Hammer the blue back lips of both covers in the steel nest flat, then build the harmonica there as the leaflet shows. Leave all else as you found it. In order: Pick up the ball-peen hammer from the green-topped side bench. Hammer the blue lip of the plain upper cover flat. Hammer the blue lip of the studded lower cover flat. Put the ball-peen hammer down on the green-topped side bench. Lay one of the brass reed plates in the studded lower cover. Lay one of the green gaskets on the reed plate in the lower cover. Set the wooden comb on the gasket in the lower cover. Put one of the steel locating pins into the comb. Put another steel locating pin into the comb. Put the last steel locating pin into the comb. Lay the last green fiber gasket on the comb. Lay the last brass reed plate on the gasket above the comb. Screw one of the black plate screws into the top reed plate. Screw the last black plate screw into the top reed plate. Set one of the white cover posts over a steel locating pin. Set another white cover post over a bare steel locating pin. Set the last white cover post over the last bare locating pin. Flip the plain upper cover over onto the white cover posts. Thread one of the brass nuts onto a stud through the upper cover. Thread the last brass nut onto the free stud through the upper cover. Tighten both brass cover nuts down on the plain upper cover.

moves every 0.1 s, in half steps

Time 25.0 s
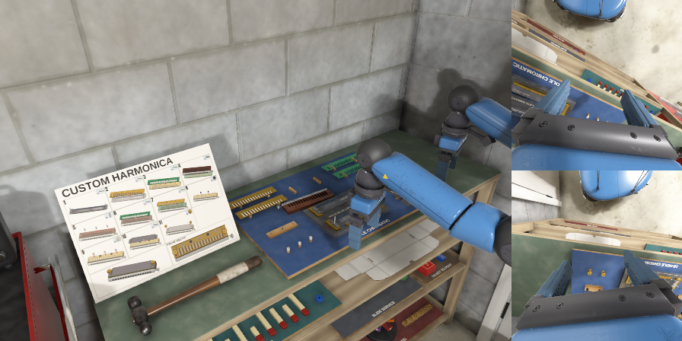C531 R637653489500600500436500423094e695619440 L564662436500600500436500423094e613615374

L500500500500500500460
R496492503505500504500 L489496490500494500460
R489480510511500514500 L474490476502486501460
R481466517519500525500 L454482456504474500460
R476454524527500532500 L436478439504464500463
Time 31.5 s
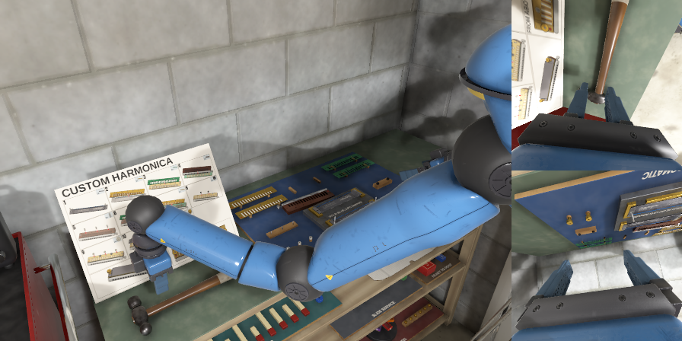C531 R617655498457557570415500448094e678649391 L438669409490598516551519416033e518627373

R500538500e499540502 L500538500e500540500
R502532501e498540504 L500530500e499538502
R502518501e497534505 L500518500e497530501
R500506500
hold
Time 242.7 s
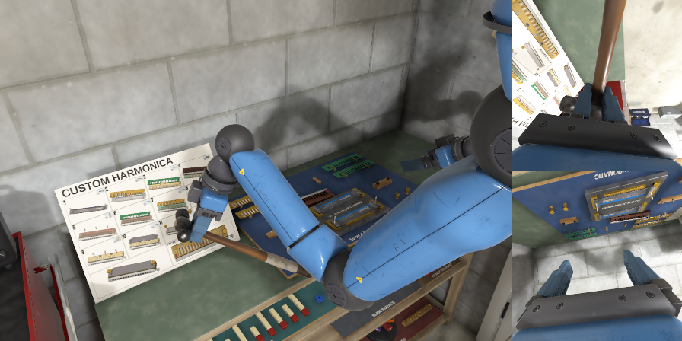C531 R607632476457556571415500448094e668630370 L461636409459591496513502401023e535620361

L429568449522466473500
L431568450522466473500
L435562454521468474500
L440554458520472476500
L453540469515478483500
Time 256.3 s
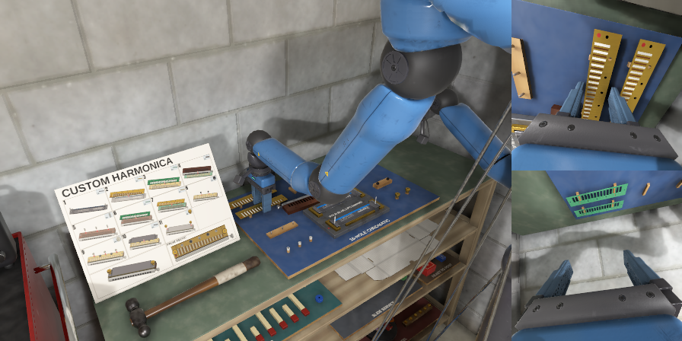C531 R604632541457556571414500448094e664630434 L501685503500600500449500586047e541620434

hold
L500498500500500500496
hold
L501500498500500500496
L501500498
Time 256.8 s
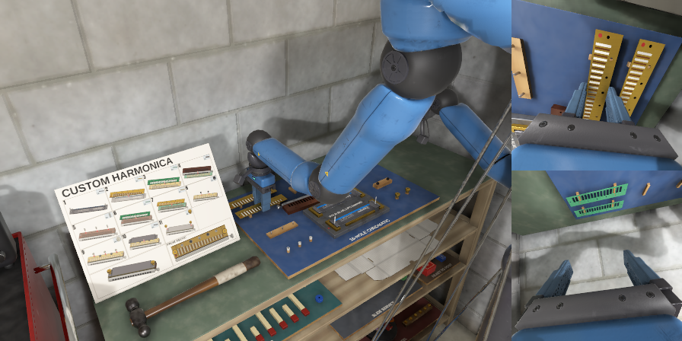C531 R604632541457556571414500448094e664630434 L501684503500600500449500586037e541620434

L500500500500500500496
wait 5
L499500502
hold
L501500503
hold
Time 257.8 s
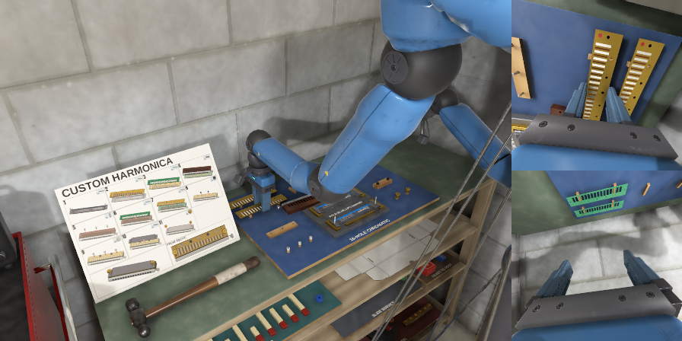C531 R604632541457556571414500448094e664630434 L501684504500600500449500586037e540619435

hold
R494510504499490493460 L500488500
R489524508496478485460 L501472498
R483540512492466474460 L508452497
R480552515491456467500 L523440493
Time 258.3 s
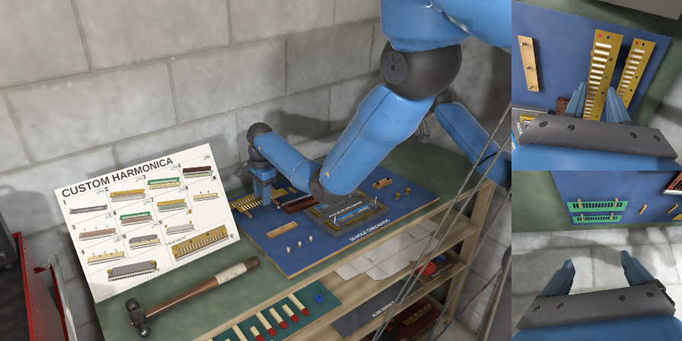C531 R602637543454563562424508436085e661631439 L501678504500600500449499586037e541620434

R479558517489448462463 L558454481
R478564518489442457500 L588476468
R478564518489440457500 L602488462
R481564517489442457500 L604490463
R480564519490440455500 L606492464
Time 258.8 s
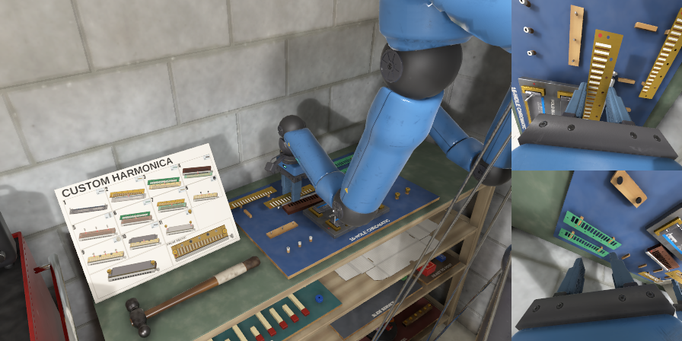C531 R595657548460588527481520404048e651631461 L527670495499600500449499586037e553627422

R482562520490440455500 L604492463
R483560521489442457500 L604492463
R483560521489444457500 L604492463
R487552518489448462500 L604492463501502498500
R490544517493456468500 L604492463
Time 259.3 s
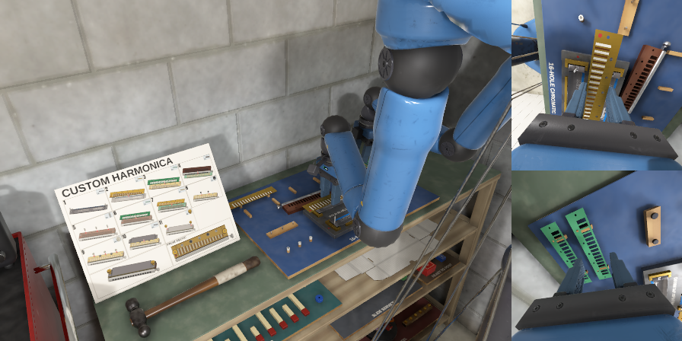C531 R591673554490599503539506408048e638624482 L555668485499600501449499586037e562631409

R492532512496468476500 L604494463
R497520507496478485500 L600498465
R498510504499488493500 L582502472
L556504480
L535504488
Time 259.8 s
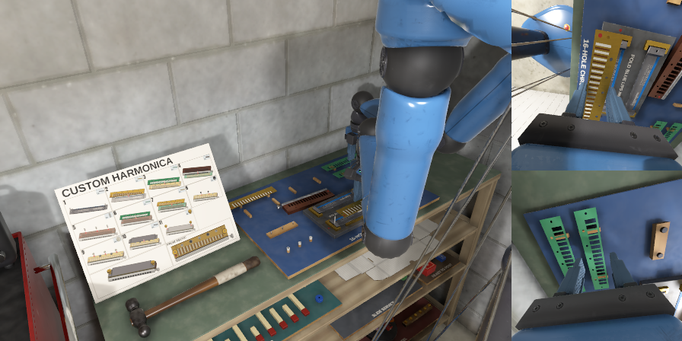C531 R590677556500600500552500415048e632620488 L576668478500600501449499586037e564632401

L519502493
hold
hold
hold
hold
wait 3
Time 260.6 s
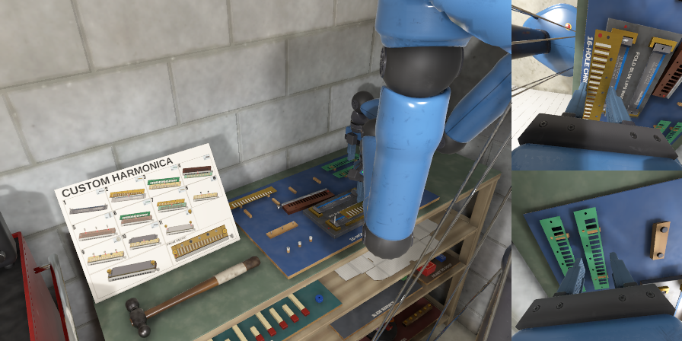C531 R590677556500600500552500414048e632621488 L578668477500600501449499586037e564632401

L491508515
L479516530
L475518535
L477518531
L487516518
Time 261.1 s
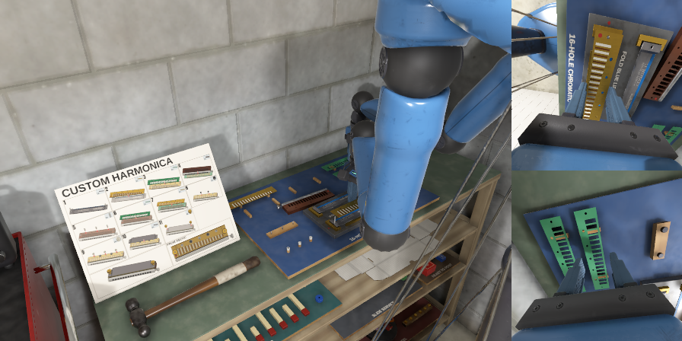C531 R590677556500600500552500414048e632621488 L573673484500600500449500586037e564631406

L497514507
L500512500
L501508498
L501508498
L500512500
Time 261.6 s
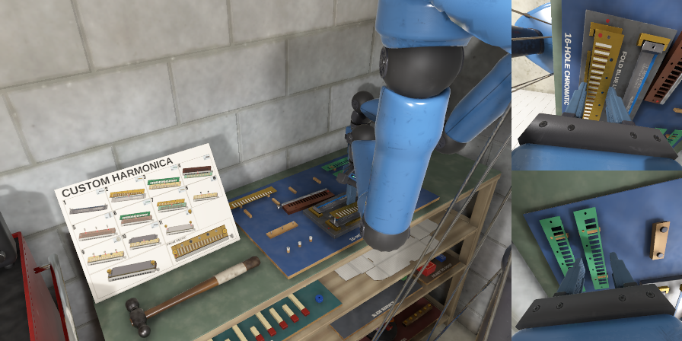C531 R590677556500600500552500414048e632621488 L573676485500600501449499586037e564631406

L500516500
L500518500
L500518500
L500520500
hold
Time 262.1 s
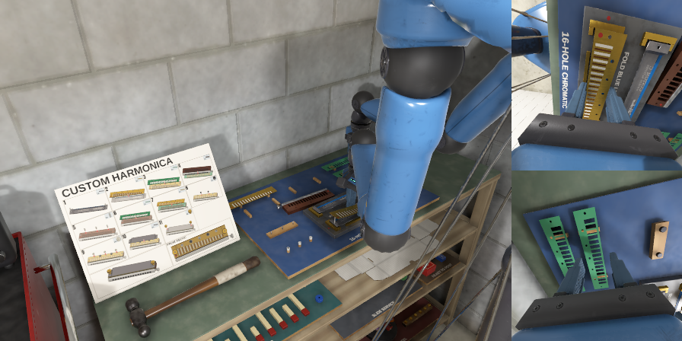C531 R590677555500600500552501414048e632621488 L573679485500600501449499586037e564631406

L500514500
hold
L500510500
L500508500
L500504500
L500498500
L500496500502500496500
